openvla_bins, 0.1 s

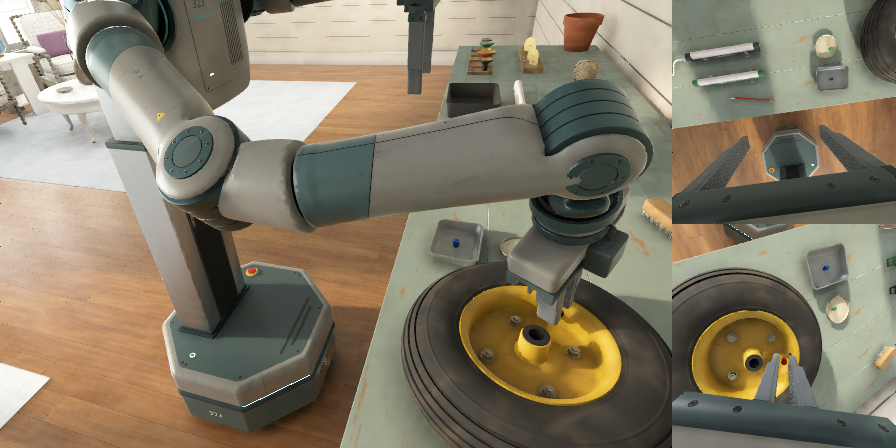R 266 98 491, 31 62 72, 70 -66 27, 17. L 160 -282 770, 7 82 57, -30 56 -77, 128. Camera 469, -7 -82 -57

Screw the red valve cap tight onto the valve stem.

128 128 128 113 103 97 33 128 128 128 128 128 128 255
